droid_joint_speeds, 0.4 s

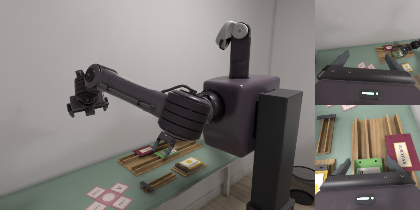R joints 65 29 -84 77 -51 11 -138, 529 19 42, 0 65 -76, 100 0 0, 106. L joints 71 132 -55 120 -38 37 -82, 400 471 420, 78 -29 -56, -30 -95 8, 110. Torso joints 791. Base. Camera -410 780 648, 76 -61 -25, -63 -77 -3

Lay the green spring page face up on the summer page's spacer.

[-0.02, -0.02, -0.02, -0.04, 0.02, 0.01, -0.03, 0.21, 0.00, 0.00, 0.00, 0.00, 0.00, 0.00, 0.00, 0.00, 0.000, 0.000, 0.000, 0.000]
